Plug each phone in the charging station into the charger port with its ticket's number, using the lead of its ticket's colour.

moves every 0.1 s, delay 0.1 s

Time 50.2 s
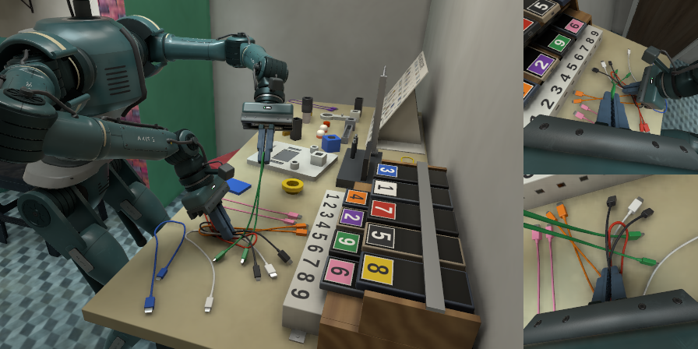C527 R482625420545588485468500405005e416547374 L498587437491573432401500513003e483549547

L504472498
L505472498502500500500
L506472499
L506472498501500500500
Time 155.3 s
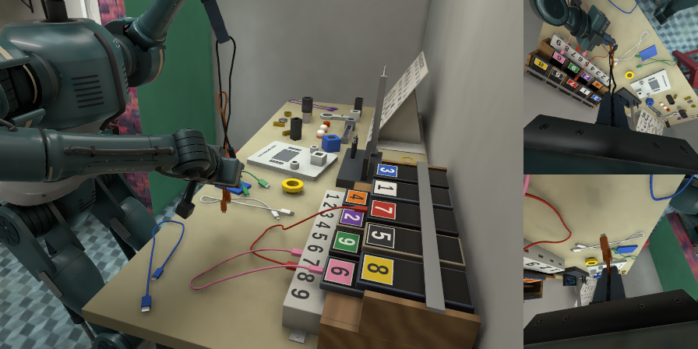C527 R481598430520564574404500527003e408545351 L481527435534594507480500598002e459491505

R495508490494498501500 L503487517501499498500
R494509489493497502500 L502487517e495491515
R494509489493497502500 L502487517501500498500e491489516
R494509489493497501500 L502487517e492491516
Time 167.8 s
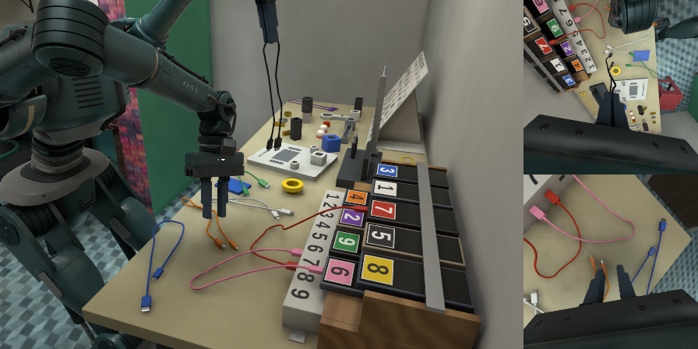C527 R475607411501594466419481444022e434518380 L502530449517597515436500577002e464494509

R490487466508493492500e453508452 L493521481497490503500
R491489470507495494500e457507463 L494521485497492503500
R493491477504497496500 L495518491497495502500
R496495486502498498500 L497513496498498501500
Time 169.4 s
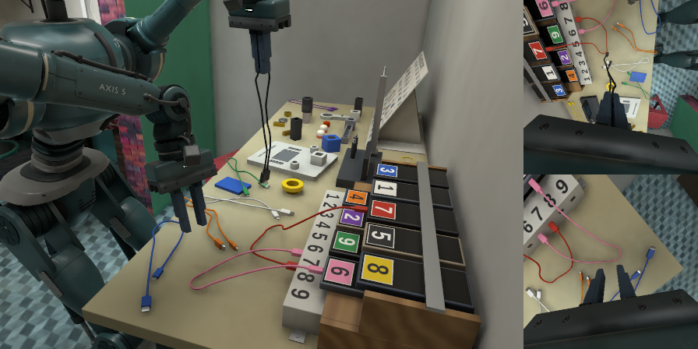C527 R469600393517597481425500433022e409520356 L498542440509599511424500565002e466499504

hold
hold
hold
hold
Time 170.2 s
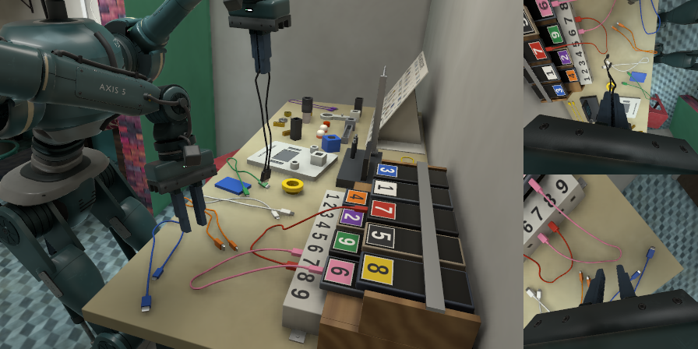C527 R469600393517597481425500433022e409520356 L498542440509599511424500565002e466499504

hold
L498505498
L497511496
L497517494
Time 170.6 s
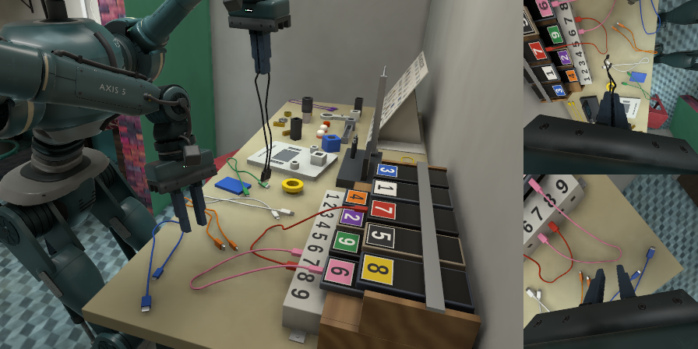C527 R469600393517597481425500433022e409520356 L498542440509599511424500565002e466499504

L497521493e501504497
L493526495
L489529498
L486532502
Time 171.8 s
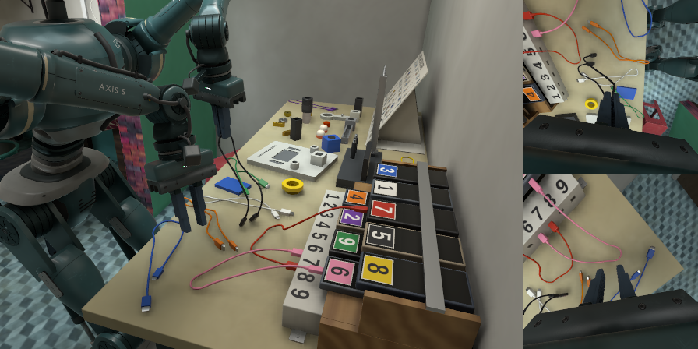C527 R469600393517597481425500433022e409520356 L476580450509599511424500565002e471500515

L473533522e501500504
L474534521
L475535520
L477537519
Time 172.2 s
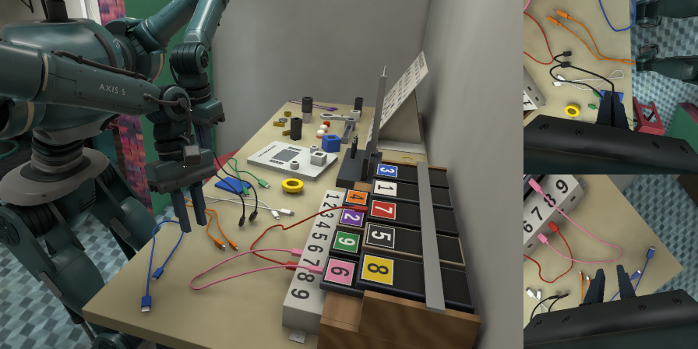C527 R469600393517597481425500433022e409520356 L465594460509599511424500565002e471500517

L478538518e501506486
L480538516e501508481
L483535514e502510480
L486532511e502512480
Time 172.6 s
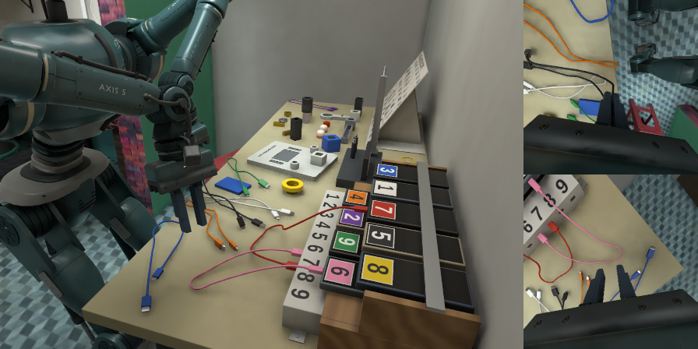C527 R469600393517597481425500433022e409520356 L455611468509599511424500565002e472504511

L489527509e501512482
L492522507
L494517505
L496512503
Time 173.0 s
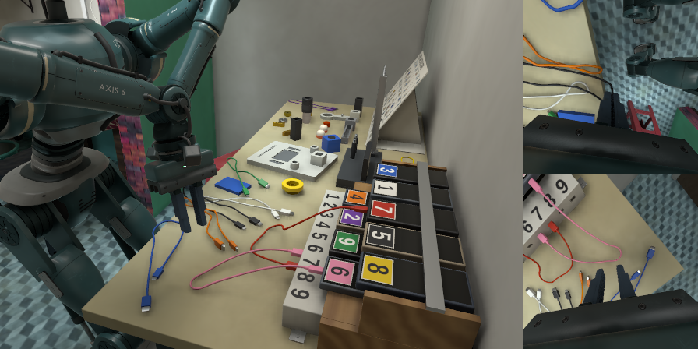C527 R469600393517597481425500433022e409520356 L450623472509599511424500565002e473509503

L498507501499500500517
L500504500
L500501500
hold
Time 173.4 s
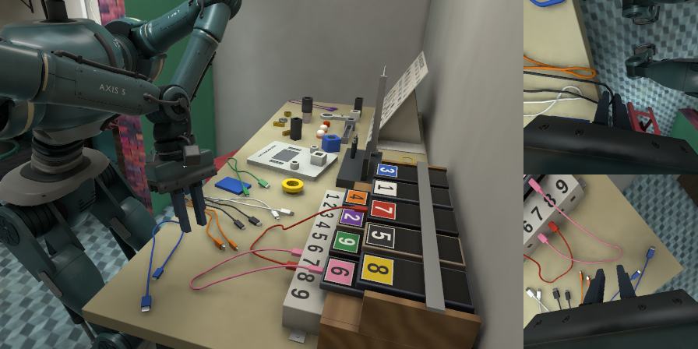C527 R469600393517597481425500433022e409520356 L449627473509599510424500565012e473512501

hold
hold
hold
hold
L500495500
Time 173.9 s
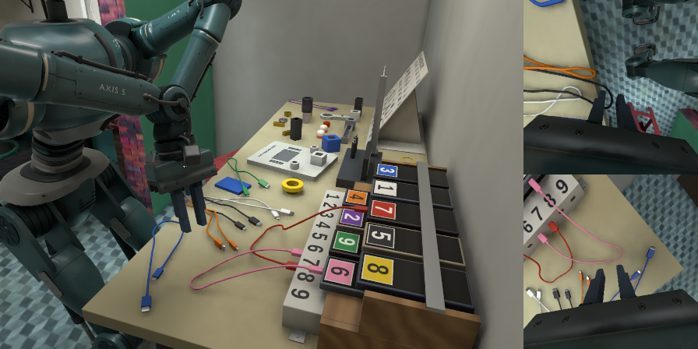C527 R469600393517597481425500433022e409520356 L449627473509599510424500565019e473511501

L500490500
L500484500
L500480500500500500505
R501501504 L501481500
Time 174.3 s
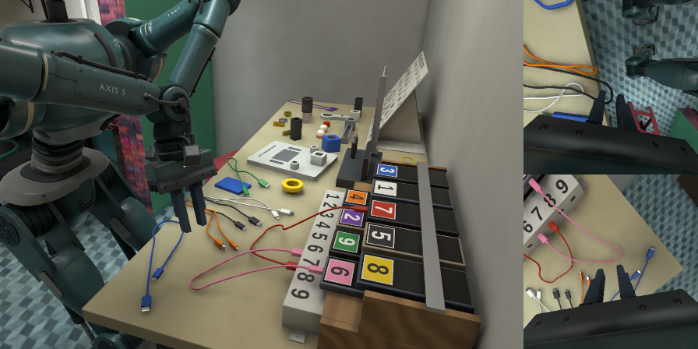C527 R469600393517597481425500433022e409520356 L449624473509599510424500565019e473509503

R501502508499499499500 L502485501501501500500
R502504510 L508486503501504500500
R502505512499499499500 L514484504501508499500
R503505515499499499500 L517488503502513498500e498491513
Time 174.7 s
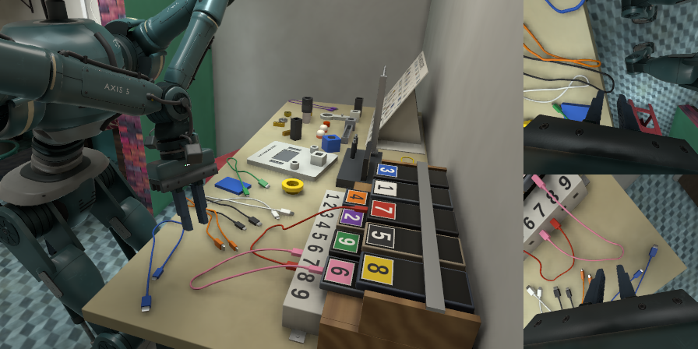C527 R469601395518596480426500433022e411520358 L450616473509599511424500566024e472504509

R503505517499498499500 L517493502503517497500
R503506519499498498500 L518496501502518497500
R503507520498499498500 L518498500502518497500
R503507520498499498500e519498517 L517499500502518497500
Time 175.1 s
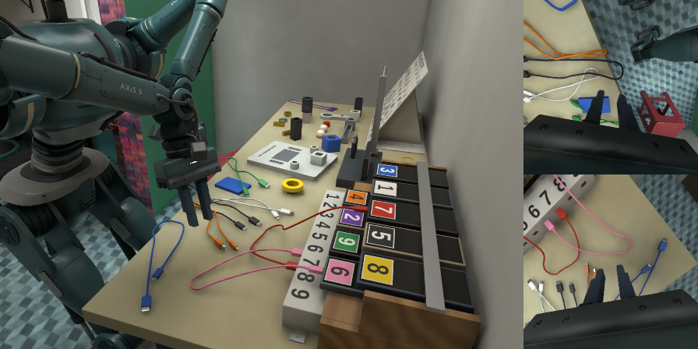C527 R471604403521595479428500431022e417520362 L458611475515598511443500582024e472502514

R503507519 L517499500502518497500
R503508520499499499500 L517499500501518496500
R503508520498500498500 L517499499501518496500
R503507520498500498500 L517499499501518497500e506506512
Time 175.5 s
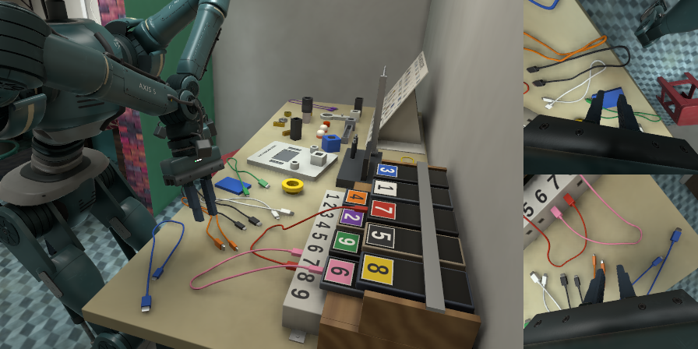C527 R472607411523594476428500430022e425520368 L465611474523597508467500594024e472502517

R503507520499500498500 L516499499500518497500e513514521
R503508520499500498500 L516500499500518497500e516520525
R503507520498500498500 L516500499500518496500e514520525
R504507520498501499500 L515500499500518496500e510517522
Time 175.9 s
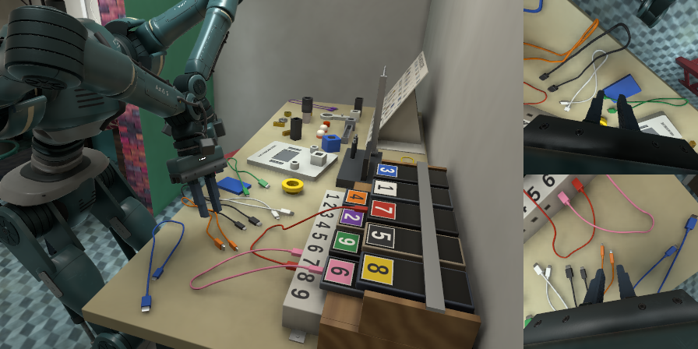C527 R474610420526593474428500430022e433522376 L473611474528596502495500600024e477507525

R504507519499501499500 L515500499500518497500e508516522
R504506518499501498500 L515500499500518497500e506514522
R504505518498501498500 L514500498499518497500e505516524
R504504516 L514500498499518497500e505518525
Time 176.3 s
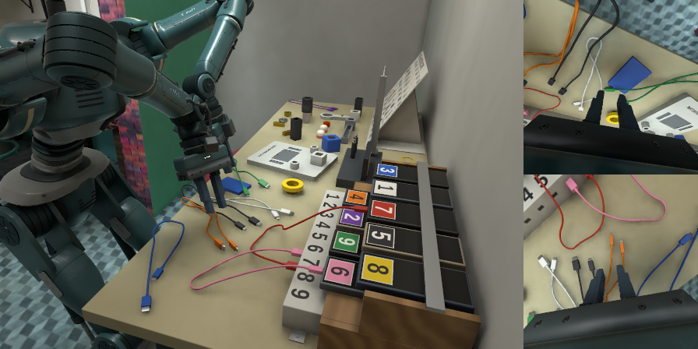C527 R475613427527592471427500431022e439524385 L478610473532595494519500598024e480514535

R504504514499501499500 L514500499499518497500e504518525
R503504512499502499500 L513500499499518497500e501513522
R502503510 L512501499499517497500e500513521
R502502508 L511501499499515498500e500514520
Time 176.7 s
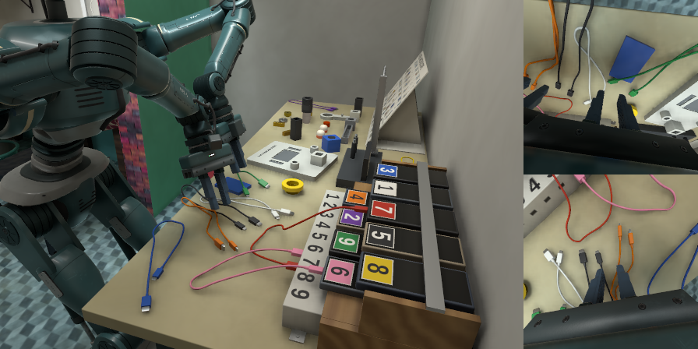C527 R477615435528591468426500433022e443526392 L485610472532593482548500588024e482521545

R502502506500500499500 L508500499499512499500
R501501504 L505500499499507499500
hold
L500500500
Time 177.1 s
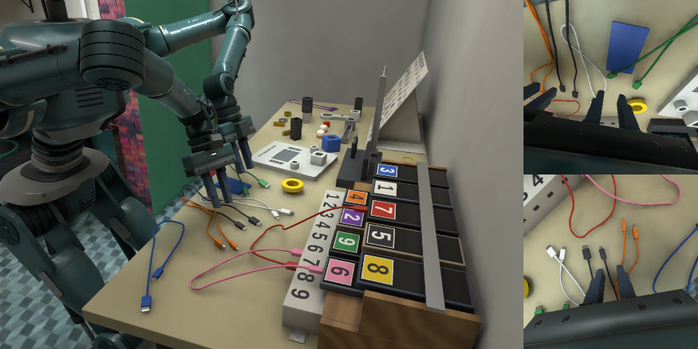C527 R478616438529590468426500433022e445527395 L488611472531592475563500578024e482524551

L500500500500500500500
hold
B502500500
B509500500
L500500500 B519500500
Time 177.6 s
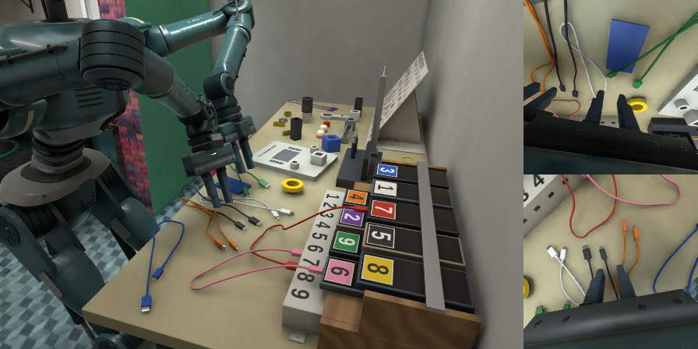C527 R478615437529590468426500433022e445527394 L489611472531592475563500578024e482524551

B524500501
B517500501
hold
hold
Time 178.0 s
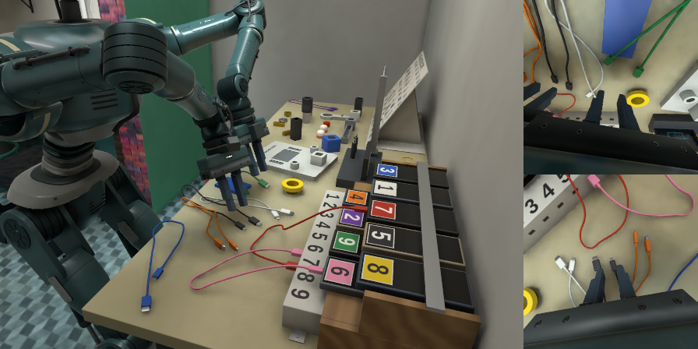C527 R487616435529590468426500433022e453527392 L497611469530592475563500578024e489524549

hold
hold
hold
hold
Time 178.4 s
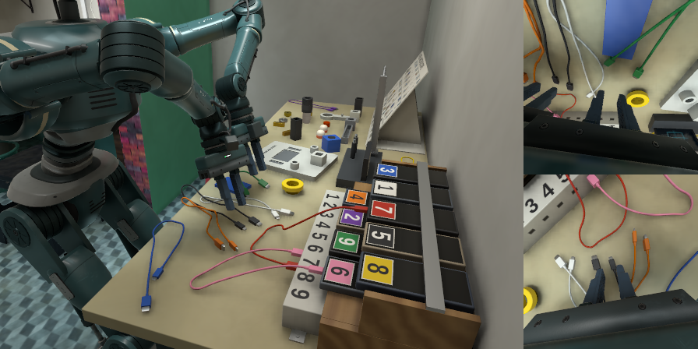C527 R486616435529590468426500433022e452527392 L496611469531592475563500578024e489524549

R501505497502497502500
R503511494504494504500
R503518493505493505500
R502521495504493504500
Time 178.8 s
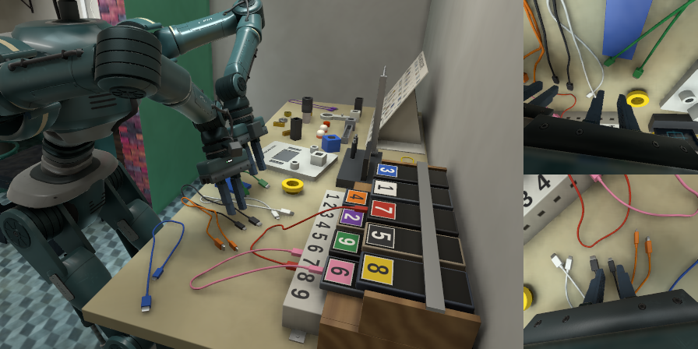C527 R486618434528592472429500430022e452528389 L496611470531592475563500578024e489524549

R501518498503496503500
R500512500
R500508500
R500505500
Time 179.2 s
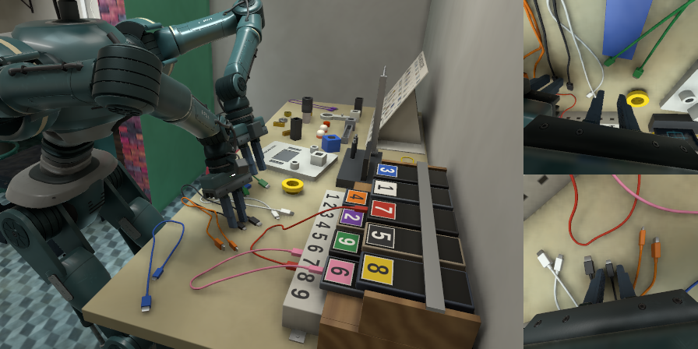C527 R487626433525594478434500425022e452534386 L496611469531592475563500578024e489524549

hold
R500501500
R500501500500500500478
hold
hold
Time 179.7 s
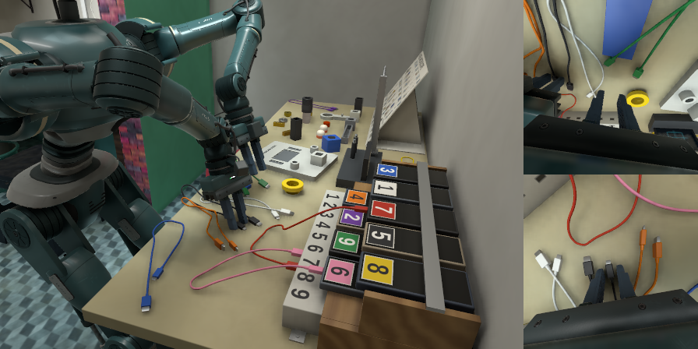C527 R487627433525594478433500425022e452534386 L496611469531592475563500578024e489524549

hold
hold
hold
R500497500
R500492499 L500500498
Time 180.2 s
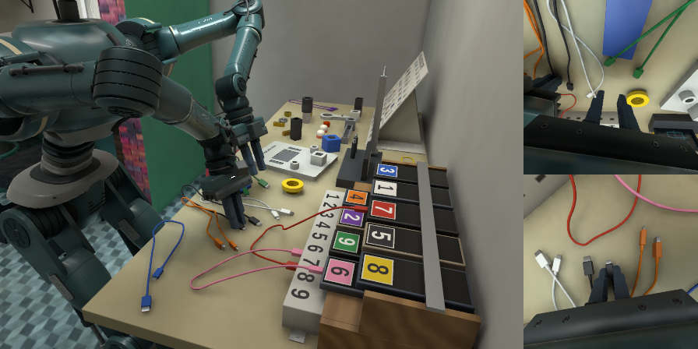C527 R487627432525594478433500425011e452534386 L496611469531592475563500578024e489524549

R496485495500501500500e495487496 L499502490500501499500
R491482489500503500500 L499506480499502499500
R481485480500508500500 L499509470498502499500
R471489473500513500500 L499511462498500498500
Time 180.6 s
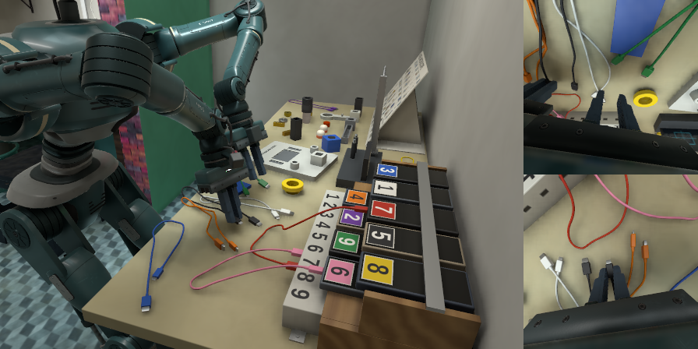C527 R485621430525594477432500427011e450530384 L496612465531591474564500577024e491525545

R465493470499515500500 L497510458498497498500
R463496470499514501500e482492478 L494510459498495498500
R466498474500512501500e482493479 L490509463499495498500
R469499479500511500500e483503478 L489508469499496498500
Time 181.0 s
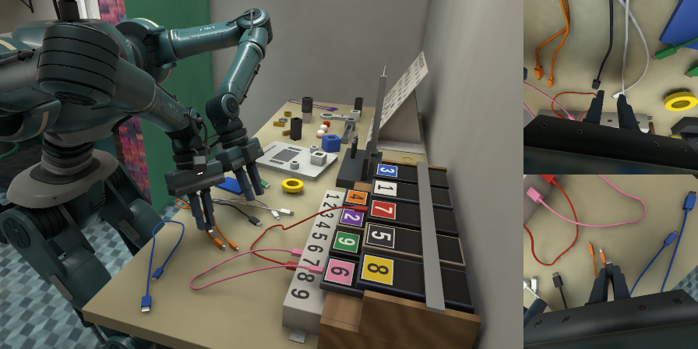C527 R468618417519594472417500444011e442526373 L494617446535590473561500580024e494531526

R477499485499508500500e487511481 L492507481499497499500
R484499490499505500500e490509486 L496505492
R492500496500502500500 L499502498
hold
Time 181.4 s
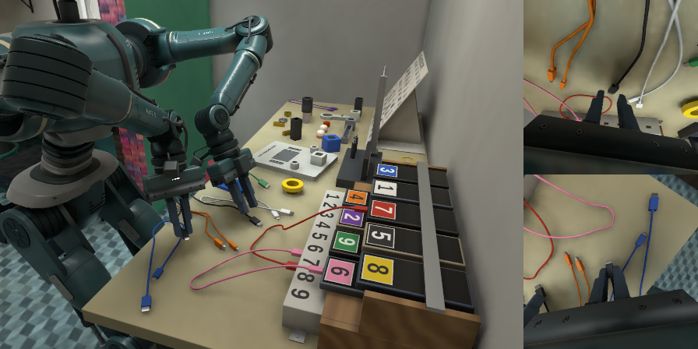C527 R460617411516594470412500452011e436528365 L491619439537589474558500582024e494534515

R500500500
hold
hold
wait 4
L502503500502504502500
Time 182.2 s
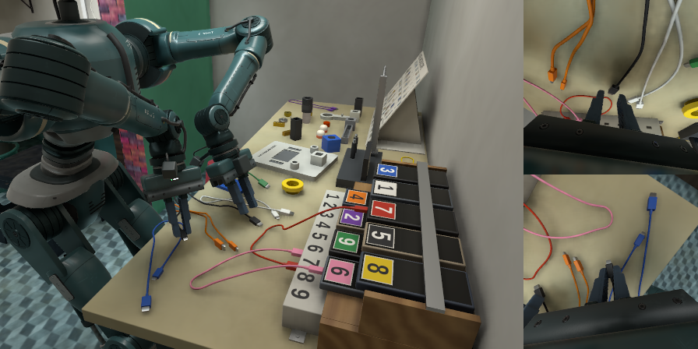C527 R459617411516594470412500453011e435529364 L491620439537589474558500582024e494534515

L503505500504508504500
L505508501505511506500
L504511501506512507500
L503512500504509505500
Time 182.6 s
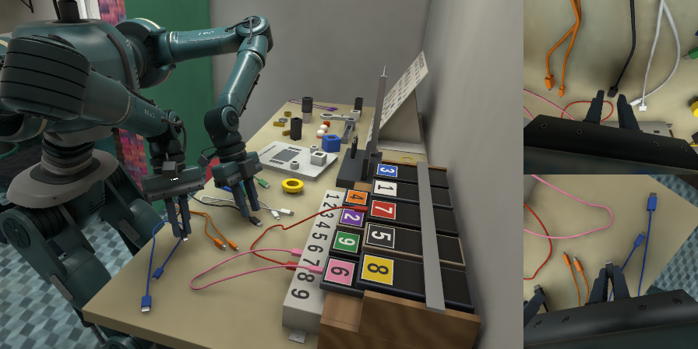C527 R459617411516594470412500453011e435529364 L492622439530592475566500575024e494534516

L502512500502505503500
L501510500
L500506500
L500503500
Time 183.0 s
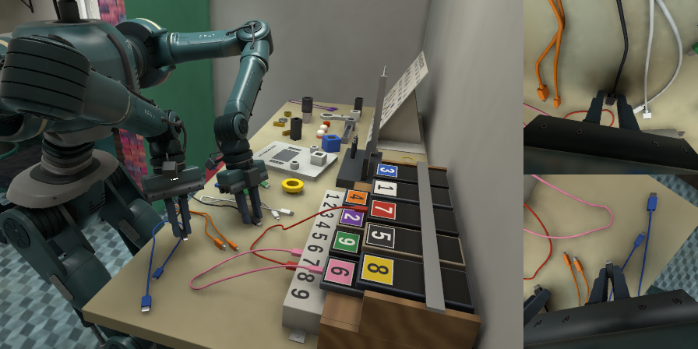C527 R459617411516594470412500453011e435529364 L493627439522595476573500569024e494537516

hold
hold
L500501500500500500476
hold
hold
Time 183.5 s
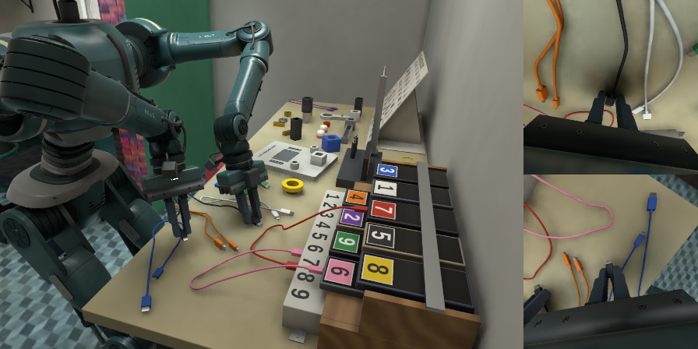C527 R459617411516594470412500453011e435529364 L493627439522594476573500569016e494537516

hold
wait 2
R507489495499496500500
R514476490499491500500 L500500500
R520465486499488499500 L500496499
